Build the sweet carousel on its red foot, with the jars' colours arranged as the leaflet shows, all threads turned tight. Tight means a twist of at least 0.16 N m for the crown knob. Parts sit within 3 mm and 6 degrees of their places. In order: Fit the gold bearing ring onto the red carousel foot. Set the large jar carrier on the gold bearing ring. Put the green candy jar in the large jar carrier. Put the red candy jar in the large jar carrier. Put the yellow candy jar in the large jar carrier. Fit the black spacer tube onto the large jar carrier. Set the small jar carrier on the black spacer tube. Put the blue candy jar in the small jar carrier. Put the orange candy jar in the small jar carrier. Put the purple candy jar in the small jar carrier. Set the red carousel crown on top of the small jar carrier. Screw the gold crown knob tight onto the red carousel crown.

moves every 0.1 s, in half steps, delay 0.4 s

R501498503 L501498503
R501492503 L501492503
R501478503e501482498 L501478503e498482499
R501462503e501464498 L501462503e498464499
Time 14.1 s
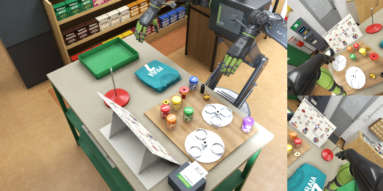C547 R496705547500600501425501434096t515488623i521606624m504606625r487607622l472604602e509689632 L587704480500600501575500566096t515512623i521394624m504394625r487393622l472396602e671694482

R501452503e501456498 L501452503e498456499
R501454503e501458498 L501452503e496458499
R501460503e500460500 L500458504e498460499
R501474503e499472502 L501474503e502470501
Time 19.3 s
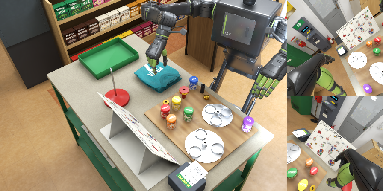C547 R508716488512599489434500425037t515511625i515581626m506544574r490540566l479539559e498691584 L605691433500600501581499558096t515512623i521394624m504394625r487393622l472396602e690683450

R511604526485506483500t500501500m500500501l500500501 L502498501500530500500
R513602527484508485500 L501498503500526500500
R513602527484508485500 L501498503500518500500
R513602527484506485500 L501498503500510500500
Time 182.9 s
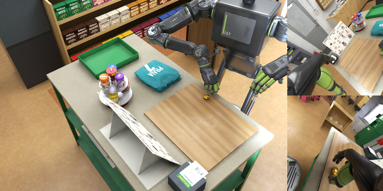C547 R578771509500600500544500410046t515516624i524577625m506577626r490540566l479539560e504722575 L608691434500600501597499523096t515512623i521394624m504394625r487393622l472396602e692686453

R496498505
hold
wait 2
R494498493
R487500484
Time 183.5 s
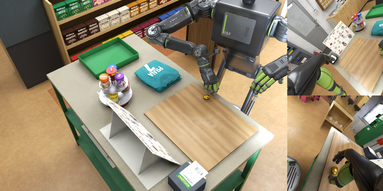C547 R577771509501600500544500410046t515516624i524577625m506577626r490540566l479539560e504721576 L608691434500600501597499523096t515512623i521394624m504394625r487393622l472396602e692686453

R479506477
R477514476
R487524484
R497530497t500505500i500495500m500495499
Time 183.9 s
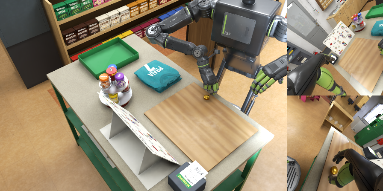C547 R576771507500600500544500410046t515516624i524577625m506577626r490540566l479539560e504721575 L608691434500600501597499523096t515512623i521394624m504394625r487393622l472396602e692686453

R499530502m500495499
R499524504m500495500
R499512504t500503500i500496500m500496500
Rt500503500i500496500m500496500
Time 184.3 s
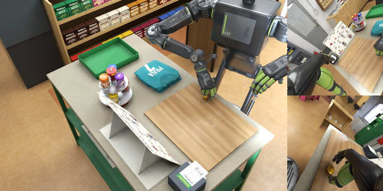C547 R573776503501600500544500410045t515517624i524576625m506576625r490540566l479539560e504722575 L608691434500600501597499523096t515512623i521394624m504394625r487393622l472396602e692686453

R499498502t500503500i500496500m500495500
Rt500503500i500496500m500496500
Rt500503500i500496500m500496500
Rt499503500i500495500m500501500
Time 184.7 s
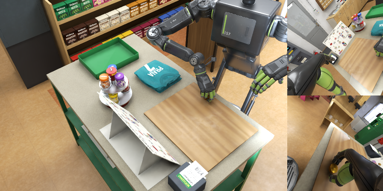C547 R573779503501600500544500410035t515522624i524571625m506571625r490540566l479539560e505724576 L608691434500600501597499523096t515512623i521394624m504394625r487393622l472396602e692686453

Rt500499500i499500500m501500500
Rt500505499i500498499m500497499r500500499l500500499
R501496503t501510498i499496499m500495499r500500497l501500497
R501486503t501508499i500496499
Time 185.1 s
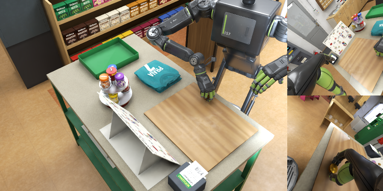C547 R573779503501600500544500410028t515524624i524566625m506567625r490540566l479539560e505724576 L608691434500600501597499523096t515512623i521394624m504394625r487393622l472396602e692686453

R497472503t501508498r500500497
R483450504499504502500i499496499m500496498r500500497l501500498
R468434505500510500500t500510498i499494499m500494498l500500498
R442436505500518500500t500511498r500500497l500500498
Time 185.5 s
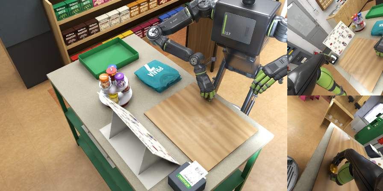C547 R573778503501600500544500410026t515526624i524566625m506566625r490540564l479539557e505723576 L608691434500600501597499523096t515512623i521394624m504394625r487393622l472396602e692686453

R417448509500524500500t501513497i499493498m500493498r500500497l500500498
R406456511500526500500t501514497l500501498
R406458509500526500500r500501497l500501498
R405458508500528500500l500501498
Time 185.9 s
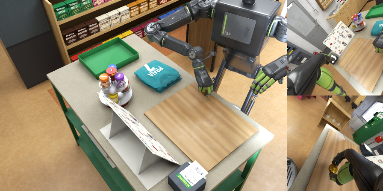C547 R568768503500600500539500408025t516526624i523566625m506566625r490540561l479540555e502718577 L608691434500600501597499523096t515512623i521394624m504394625r487393622l472396602e692686453

R406458509500528500500l500501498
R406458509500528500500r500501499
R406458509500528500500
R406458509500528500500
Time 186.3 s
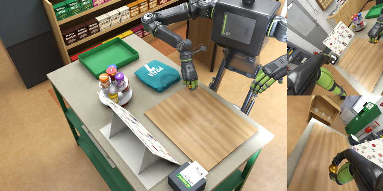C547 R545757505500600500517500401025t515526624i523565625m507566625r490541558l478541553e498708593 L608691434500600501597499523096t515512623i521394624m504394625r487393622l472396602e692686453

R406456509500528500500r499501499
R406458509500528500500
R406456509500528500500
R409458508500526500500
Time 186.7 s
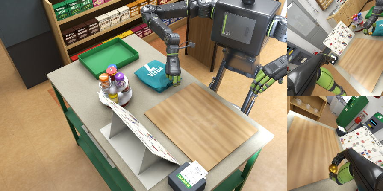C547 R526750506501600500498500400025t515526624i523565625m507566625r490542557l478541551e497703601 L608691434500600501597499523096t515512623i521394624m504394625r487393622l472396602e692686453

R406456509499528502500
R406458509499528502500e499480497
R409458508500528500500
R409458508500528500500
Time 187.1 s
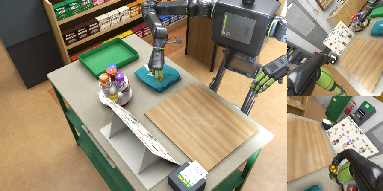C547 R506741508501600500477500403025t515526624i523565625m507566625r490542556l478541551e498699607 L608691434500600501597499523096t515512623i521394624m504394625r487393622l472396602e692686453

R409458508499528502500
R408456509501528503500
R406456509500528500500
R407458507500528500500
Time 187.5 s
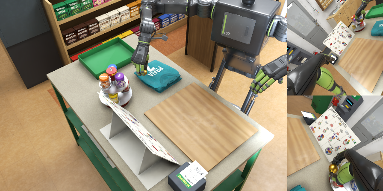C547 R485732509501600500457500410025t515526624i523565625m507566625r490542556l478541551e497695607 L608691434500600501597499523096t515512623i521394624m504394625r487393622l472396602e692686453

R409458508499528502500
R415462508499524502500
R426470508499522502500
R455492504501514503500
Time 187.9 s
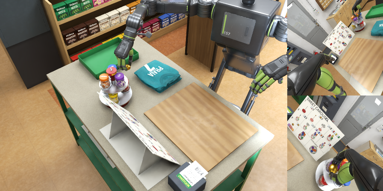C547 R461722510501600500437501423025t515526624i523565625m507566625r490542556l478541551e497692601 L608691434500600501597499523096t515512623i521394624m504394625r487393622l472396602e692686453

R482510502501506503500
R497510501
R501502503
hold
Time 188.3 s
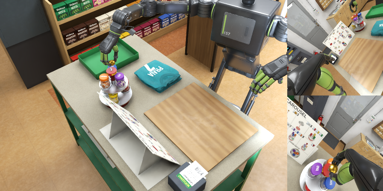C547 R445717512501600500425501433025t515526624i523565625m507566625r490542556l478541551e496689594 L608691434500600501597499523096t515512623i521394624m504394625r487393622l472396602e692686453

hold
hold
hold
hold
R504496500
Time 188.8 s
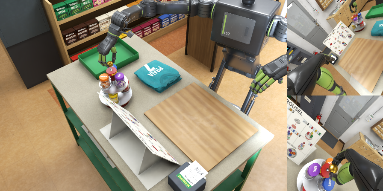C547 R445719511500600500425500434025t515526624i523565625m507566625r490542556l478541551e496690594 L608691434500600501597499523096t515512623i521394624m504394625r487393622l472396602e692686453

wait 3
R504498501
R504502500
R503506499503502499500
R502506501
R502506501502500501500
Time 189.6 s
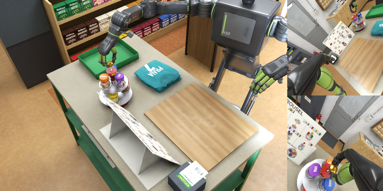C547 R445719511500600500425500434025t515526624i523565625m507566625r490542556l478541551e496690594 L608691434500600501597499523096t515512623i521394624m504394625r487393622l472396602e692686453

R502508501
R502508501
R502506501
R503506503
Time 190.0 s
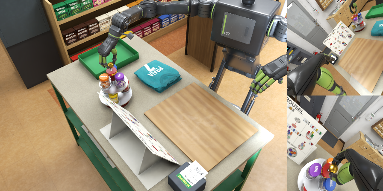C547 R445721511500600502424501434025t515526624i523565625m507566625r490542556l478541551e496691593 L608691434500600501597499523096t515512623i521394624m504394625r487393622l472396602e692686453

R503508503
R502506501
R502504501
R502504501
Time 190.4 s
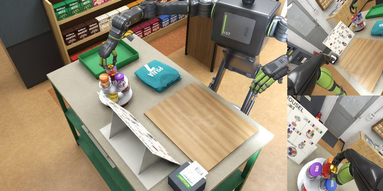C547 R445724511500600502425501434025t515526624i523565625m507566625r490542556l478541551e496691594 L608691434500600501597499523096t515512623i521394624m504394625r487393622l472396602e692686453

R502506501
R502496501
hold
hold
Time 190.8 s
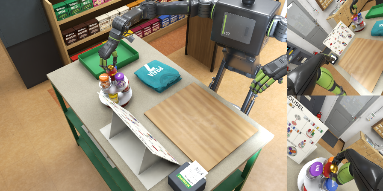C547 R445725511500600501425501434024t515526624i523565625m507565625r490542556l478541551e496692594 L608691434500600501597499523096t515512623i521394624m504394625r487393622l472396602e692686453

hold
hold
hold
R504498501500544500500t500512497i500495499m499495498r500501499
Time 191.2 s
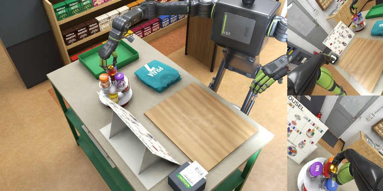C547 R445725511500600502425501434024t515526624i523565625m507565625r490542556l478541551e496692594 L608691434500600501597499523096t515512623i521394624m504394625r487393622l472396602e692686453

R504498501500586500500t500511497i500496499
R504498501500602500500t501510498m499495499
R502498501500604500500t502509498
R502500501502604501500
R504500501502596501500t501507499i500497500m500496499
R505502504499550502500t500502500i500499500m500499500
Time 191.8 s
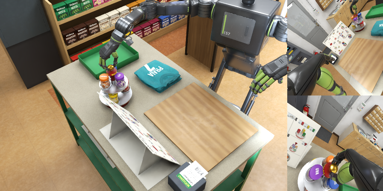C547 R445725511501600501405501470025t514527624i524566625m506566625r490543556l478541551e496690587 L608691434500600501597499523096t515512623i521394624m504394625r487393622l472396602e692686453

R504504506497494501500t500499500i500501500m500501500
R502504505498442499500t500496500i500503500m500503500
R502502505500408500500i500503500
R502498505500392500500
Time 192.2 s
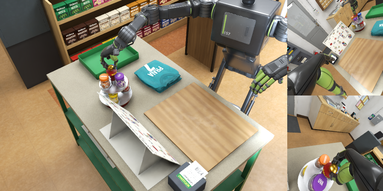C547 R445724511500600501408500539025t514527624i524566625m506567626r490543556l478541551e499689571 L608691434500600501597499523096t515512623i521394624m504394625r487393622l472396602e692686453

R501496503500392500500t500502500i499499500m501499500r500497510l501498509
R500496500497400501500t501506499i499496499m500496499l501498508
R502496501497424501500t501511498i499494499m500494498r500499506l501499504
R501496503497492501500t501514496i499492498m500493497r500501498l500500498
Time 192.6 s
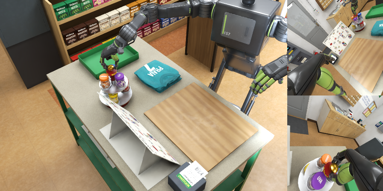C547 R445725511500600500400500492032t514523624i524569626m506569626r490543556l478541551e496691587 L608691434500600501597499523096t515512623i521394624m504394625r487393622l472396602e692686453

R502496501498562499500t501512497r500500497
R503496499501596498500t501510498m500495499r500500497l501500498
R503496499501608498500t502511498r500500497l501501498
R502498501500610500500t502512497l501501498
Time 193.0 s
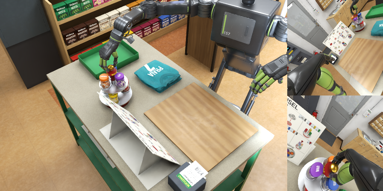C547 R445726511500600500423500436025t515527624i524568625m506567625r490540564l479540558e496692595 L608691434500600501597499523096t515512623i521394624m504394625r487393622l472396602e692686453

R502498501500606500500t502510498i499494499
R502498501502564501500t501504499i500498499m500498499r500500501
R501498503502508501500t500499500i500501500m500501500l500499501
R500498504500452500500t500497500i500503500m500503500
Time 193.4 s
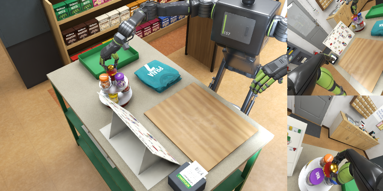C547 R445725511501600500400501493024t514527624i524567625m506566625r490541561l479540555e497690585 L608691434500600501597499523096t515512623i521394624m504394625r487393622l472396602e692686453

R500498504500412500500
R502498505500394500500
R501496503500392500500t501503500i500497500m500497500r500500505l500500505
R502496501499400502500i500499500m500498500
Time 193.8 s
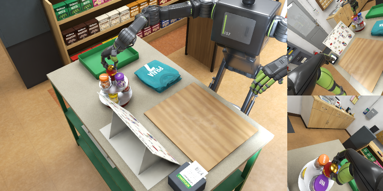C547 R445725511500600500405500532026t514526624i524568625m506567625r490541560l479540554e498689577 L608691434500600501597499523096t515512623i521394624m504394625r487393622l472396602e692686453

R502496501497414501500t502508499i500497499m500496499r500500502l500500502
R502496501497478501500t502512498i499495499m500495498r500500497l501500497e500512506 Le496500499
R503498499498552499500t501512497i499493499m500494498r500500497l501500497
R503498499499592497500t500510497r500500497l501501497
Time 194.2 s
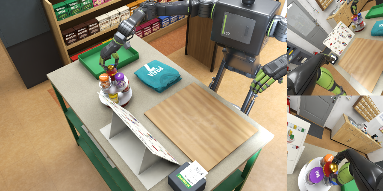C547 R445725511501600501406501466029t514525624i524569625m506569625r490540562l479539556e496691590 L608691435500600501597499523096t515512623i521394624m504394625r487393622l472396602e692686453

R503498499500608500500t502511497m500494498r500500497l501501498
R502498501502612501500l500500498
R502498501501612498500m500495499l500500498
R502498501500576500500t501505499i500498499m500498499l500500499
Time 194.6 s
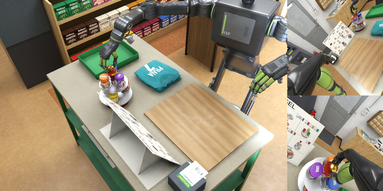C547 R445726511501600500409501458024t514529624i524568625m506566625r490540562l479539556e496692590 L608691435500600501597499523096t515512623i521394624m504394625r487393622l472396602e692686453

R501498503502518501500t500500499i500501500m500501500r500500501l500500501
R500498504502462501500t500498500i500503500m500502500
R500498504499420502500t500497500i500503500m500503500
R500498504499398502500t500498500
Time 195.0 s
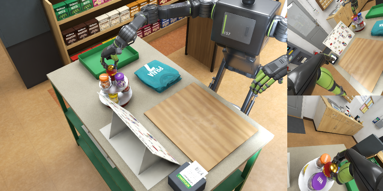C547 R445725511501600499404501529023t514528624i524567625m506566625r490540560l479540554e498690575 L608691434500600501597499523096t515512623i521394624m504394625r487393622l472396602e692686453

R501498503500392500500t502500501i500499500m500499500r500500503l500500502
R501496503500398500500t502502500m500499500r500500505l500499505
R499496502497410501500t502508499i499496499m500496499r500500503l500500503
R500496500497464501500t502513497i499494499m500494498r500501498l501501499
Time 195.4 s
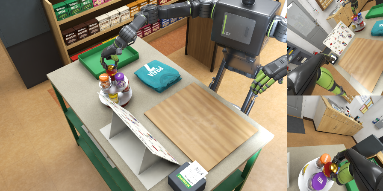C547 R445726511500600500400500499029t513526624i524570625m506569625r490540561l479540555e496691586 L608691434500600501597499523096t515512623i521394624m504394625r487393622l472396602e692686453

R502496501498540499500t501512497i499494499m500494498r500500497l501501497
R504498500501588498500t500513497i500494499r500500497
R503498499500606500500i499494499m500494499r500500497l500500498
R500498500500610500500t503512497i499493499l500500498
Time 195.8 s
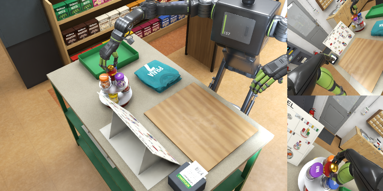C547 R445726511500600500423500436026t516528624i523569625m506568625r490540564l478539558e496693595 L608691434500600501597499523096t515512623i521394624m504394625r487393622l472396602e692686453

R500498500500612500500r500500497l500500498
R501498503500586500500t502507498i500497499m500497499r500500499l500500499
R501498503502532501500t500501500i500501500m500500499r500500501l500500501
R501498503502474501500t500498500i500503500m500503500
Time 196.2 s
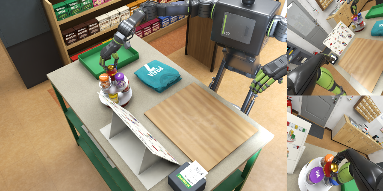C547 R445726511501600500400500494024t513529624i524568625m506567625r490541560l479540555e497691582 L608691434500600501597499523096t515512623i521394624m504394625r487393622l472396602e692686453

R500498504500428500500t500498500i500503500m500503500
R500498504500400500500i500502500
R500498504500392500500i500500499m500501500
R501498503499396502500t502502500i500499500m500499500r500500506l500499505
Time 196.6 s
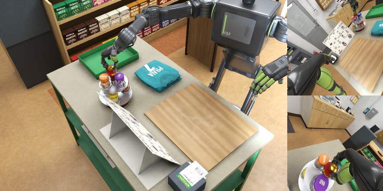C547 R445725511500600500406500535026t512528624i524569625m506567625r491540559l479540554e498690575 L608691434500600501597499523096t515512623i521394624m504394625r487393622l472396602e692686453

R501496503497408501500t503507499i500497500m500497500r500500505l501499504
R499496502497450501500t502502501i500498501r500500505l500499504
R500498500498524499500t501498500i500496500m500501500
R502498501499580497500t499503499i500499499m500499499r499500500
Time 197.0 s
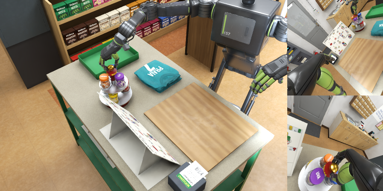C547 R445726511501600501407501463029t513526624i524570625m506570625r491540560l478540555e496692592 L608691435500600501597499523096t515512623i521394624m504394625r487393622l472396602e692686453

R503498499501604498500t500510497i499497499m500497499r499500497l501501498
R502498501500610500500t501514496i499495498m500493498r500500497
R502498501500610500500t504513497r500500497l501501497
R502498501502594501500t503508498i500497499m500497499r500500499l500500499
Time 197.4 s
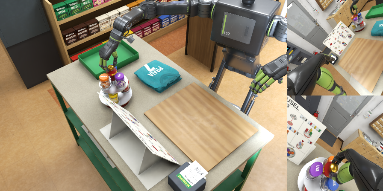C547 R445726511501600500412501452028t515526624i524569626m506569625r491540566l478539560e496692592 L608691435500600501597499523096t515512623i521394624m504394625r487393622l472396602e692686453

R501496503502542501500t500501500i500500501m500501500r500500501l500500501
R499496502502486501500t500498500i500502500m500503500
R499496504500436500500t500498500i500502500
R500498504500404500500
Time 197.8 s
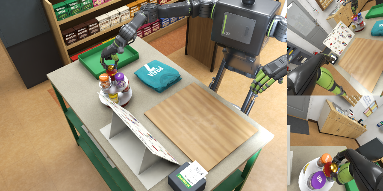C547 R445726511501600499404501529024t513529623i524568625m506567624r490540563l479540557e499689573 L608691434500600501597499523096t515512623i521394624m504394625r487393622l472396602e692686453

R502498505499392502500i500500501
R501498503499392502500t502502501i500497501m500497501r500500502l500499501
R499496502499404502500t502499501i500496500
R499496502497424501500i500499500m500499501
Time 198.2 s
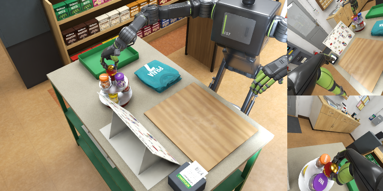C547 R445726511501600500400501508029t513526624i524570625m506569624r490540564l479540558e497690584 L608691434500600501597499523096t515512623i521394624m504394625r487393622l472396602e692686453

R502498501498458499500t501504499i499497499m500500499r500500499
Rt501511497i499494498m500498498r500500497l501501498
R504496501m500497498
Rt501509498m500496499r500500497l501501497
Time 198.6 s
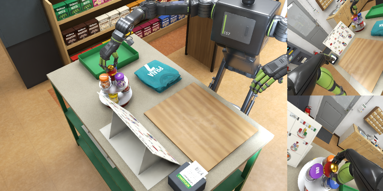C547 R445725511500600501422500438027t515526625i524568626m506568625r490540566l479539559e496692595 L608691435500600501597499523096t515512623i521394624m504394625r487393622l472396602e692686453

Rr500500497
Rl500500498
Rr500500497l500500498
R503494503
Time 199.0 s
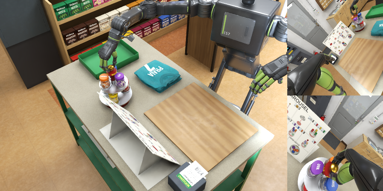C547 R445726511500600500430500429025t515528624i524568625m506568624r490540563l479540557e496692596 L608691434500600501597499523096t515512623i521394624m504394625r487393622l472396602e692686453

Rr500501497l500501498
hold
Rr500501498l500501498
hold
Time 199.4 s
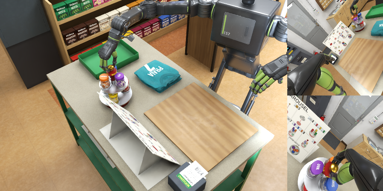C547 R445726511500600500429500429025t515528624i524568625m506568625r490540560l479540554e496692596 L608691434500600501597499523096t515512623i521394624m504394625r487393622l472396602e692686453

R504494501500530500500r499501498l500501498
R504494501500570500500
R504496501500596500500
R502496501500606500500
R502496501501608498500t501510498i499492499m500496499r500501500
